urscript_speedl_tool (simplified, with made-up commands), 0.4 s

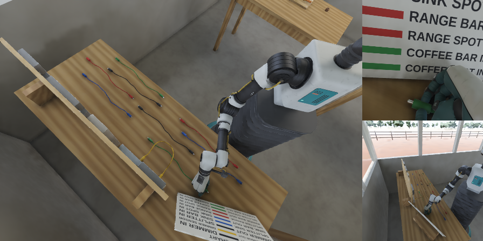R 242 1013 5, 35 90 -27, -60 -1 -80, 1, tips 18 34 105, 18 57 107, 7 44 67, -9 40 59, -21 39 54. Base. Camera 1009, 10 92 38, 99 -11 0

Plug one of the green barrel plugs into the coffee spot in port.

speedl(in_tool([0.043, 0.003, -0.088, 0.00, 0.09, 0.00]), a=5)
rq_move(253)
set_thumb([0.001, -0.009, 0.005])
set_index([-0.001, 0.009, 0.005])
set_middle([0.000, 0.001, -0.006])
set_ring([-0.002, 0.000, -0.003])
set_little([0.000, 0.001, -0.003])
set_base([0.000, 0.000, 0.000])
